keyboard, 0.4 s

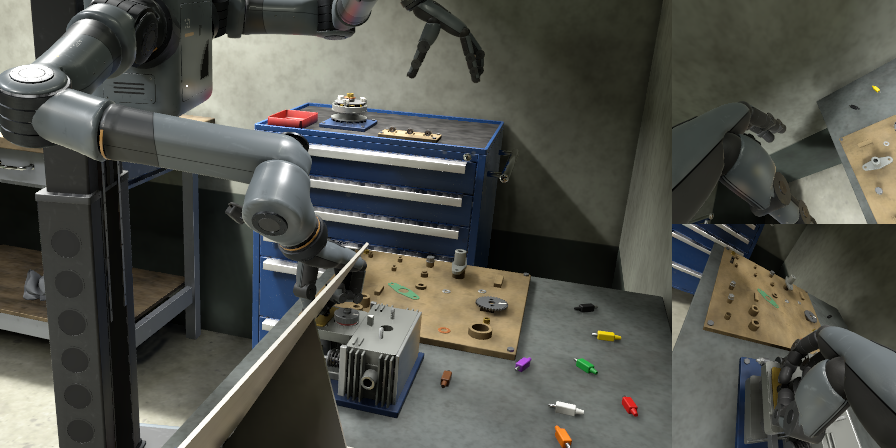R 7 445 934, 2 100 5, 73 -4 68, 0, tips 17 35 107, 25 57 109, 6 44 70, -13 40 62. L 210 159 1391, 0 100 0, -100 0 9, 96, tips 17 13 122, 29 -106 123, 6 -107 125, -18 -107 121. Base. Camera 522, 1 32 95, 100 -4 0

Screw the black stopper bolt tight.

R> a1 r1 e15 thumb -2 -8 3 index 0 8 4 middle 0 0 2 ring 0 0 2
